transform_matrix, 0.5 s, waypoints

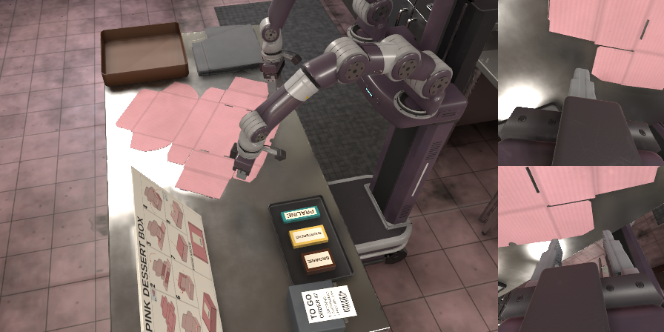R 405 -108 72, -11 16 -98, -53 -85 -8, 63. L 607 241 74, 12 -15 -98, -53 -85 7, 0. Base. Camera 791 1061 1086, -16 -63 -76, -97 23 1
right matrix: 0.843 -0.527 -0.107 0.405 -0.509 -0.846 0.158 -0.108 -0.174 -0.079 -0.982 0.072; gripper: 0.063
left matrix: 0.841 -0.528 0.117 0.607 -0.511 -0.846 -0.151 0.241 0.179 0.067 -0.982 0.074; gripper: 0.000
base: 0.000 0.000 0.000

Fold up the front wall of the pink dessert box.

right matrix: 0.844 -0.528 -0.098 0.409 -0.509 -0.845 0.165 -0.100 -0.170 -0.090 -0.981 0.063
left matrix: 0.841 -0.528 0.121 0.602 -0.510 -0.847 -0.151 0.233 0.183 0.065 -0.981 0.065
